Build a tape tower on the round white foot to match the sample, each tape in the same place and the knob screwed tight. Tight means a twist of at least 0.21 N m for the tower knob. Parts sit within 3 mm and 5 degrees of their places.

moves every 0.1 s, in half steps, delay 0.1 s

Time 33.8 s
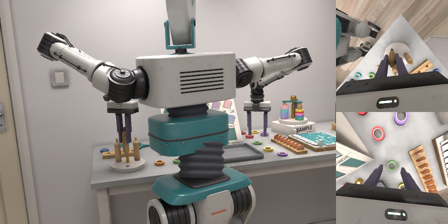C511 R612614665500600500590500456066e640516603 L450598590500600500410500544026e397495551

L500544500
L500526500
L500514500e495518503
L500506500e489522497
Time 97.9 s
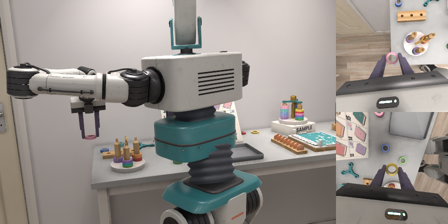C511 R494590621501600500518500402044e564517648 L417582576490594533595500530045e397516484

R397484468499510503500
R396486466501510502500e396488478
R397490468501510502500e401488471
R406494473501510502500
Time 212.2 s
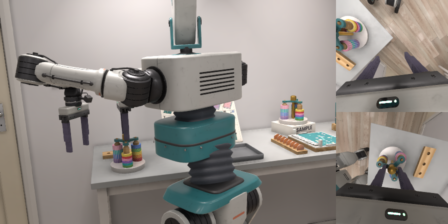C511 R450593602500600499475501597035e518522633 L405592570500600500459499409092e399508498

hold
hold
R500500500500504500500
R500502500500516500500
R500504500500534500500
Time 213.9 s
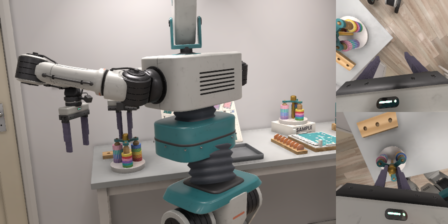C511 R449593602499600500592501460030e518519633 L405592570500600500459499409092e399508498

R501504502499610498500
R503504501499610498500
R503504501498610496500
R503504501498610496500
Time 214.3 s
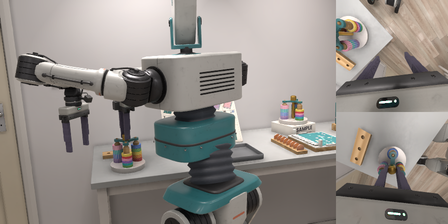C511 R449593602499600500532501405030e518518633 L405592570500600500459499409092e399508498

R503504501497610499500
R502504499497610499500
R502504499497610499500
R502504499497610499500e499490498
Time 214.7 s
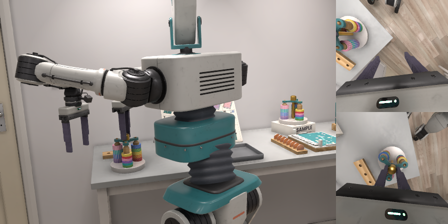C511 R449593602500600501451500413030e518517632 L405592570500600500459499409092e399508498

R502504499497610499500
R502504499498608501500
R502504499498608501500
R502504499498610501500
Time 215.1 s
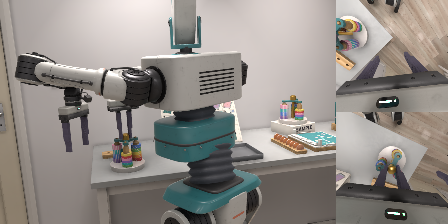C511 R449593602500600500403500477030e518515632 L405592570500600500459499409092e399508498

R500504500498610501500
R500504500500602500500
R500504500500574500500
R500504500500544500500
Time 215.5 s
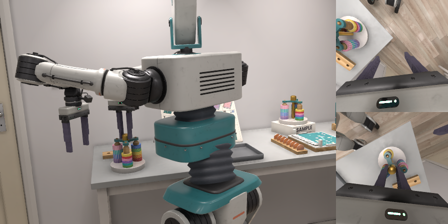C511 R450593602500600500411500545030e518513632 L405592570500600500459499409092e399508498

R500504500500522500500
R500504500500510500500
hold
hold
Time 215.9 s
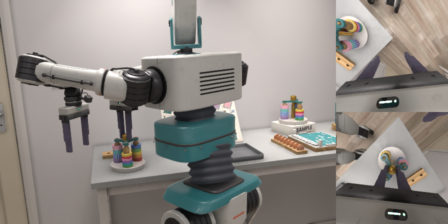C511 R449593602500600500421500561030e518513632 L405592570500600500459499409092e399508498

R500502500500502500515
R500502500500502500513
hold
hold
R500502500
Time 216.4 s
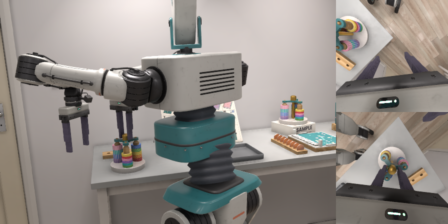C511 R449593602500600500421500562045e518513632 L405592570500600500459499409092e399508498

hold
R500488500
R500464500
R506438499
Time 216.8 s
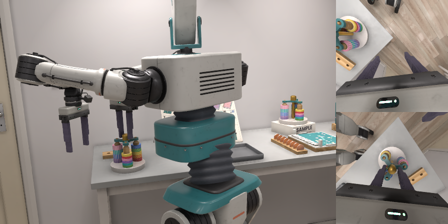C511 R450590602499600500422500562043e518511632 L405592570500600500459499409092e399508498

R520418496
R542414494
R564424489
R576438480
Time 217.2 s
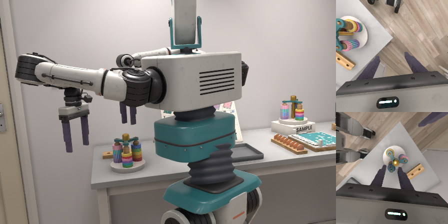C511 R458572601499600500422499562043e526502634 L405592570500600500459500409092e399508498

R583446472e555460514
R583454470e556462511
R582460470
R569478477
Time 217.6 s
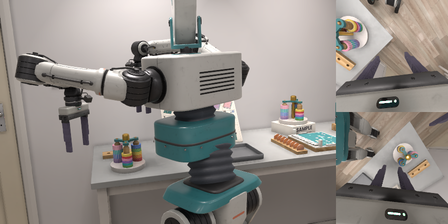C511 R476562595498600500422499562043e539494637 L405592570500600500459500409092e399508498

R548502488
R527514495
R511510499
hold
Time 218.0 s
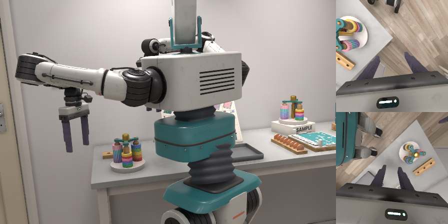C511 R483563593499600500422499562043e543494639 L405592570500600500459499409092e399508498

R500500500499500498500
hold
hold
hold
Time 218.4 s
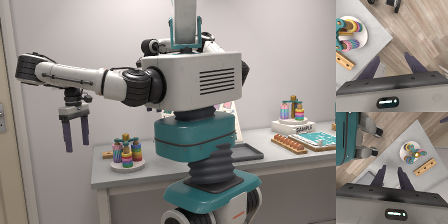C511 R483563593500600500422500562043e543494639 L405592570500600500459499409092e399508498

hold
hold
hold
hold
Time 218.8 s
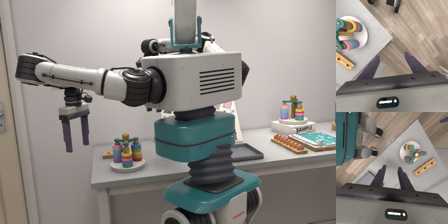C511 R483563593500600500422500562043e543494639 L405592570500600500459499409092e399508498

hold
hold
hold
hold
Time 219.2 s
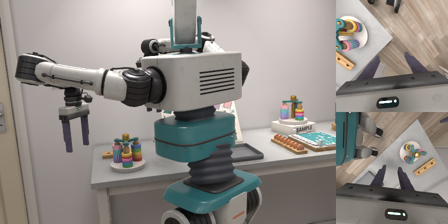C511 R483563593500600500422500562043e543494639 L405592570500600500459499409092e399508498

done
